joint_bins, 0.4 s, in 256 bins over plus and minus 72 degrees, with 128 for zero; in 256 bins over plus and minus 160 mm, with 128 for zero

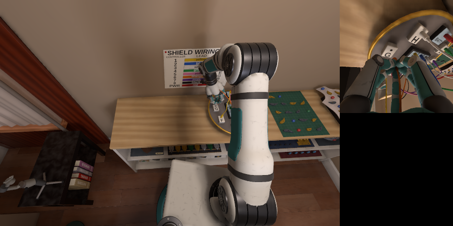R joints -11 47 90 -29 60 131, 608 -5 123, -13 -46 -88, -17 -86 48, 4, tips 0 -11 143, 10 -4 143, 6 8 142, -6 7 143, -10 -4 143. Torso joints 732. Base. Camera 12 199 864, 52 9 -85, 16 -99 0

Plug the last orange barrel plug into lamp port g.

129 128 129 131 124 125 15 128 128 128 128 128 128 128 128 128 128 128 128 128 128 128 128 128 128 128
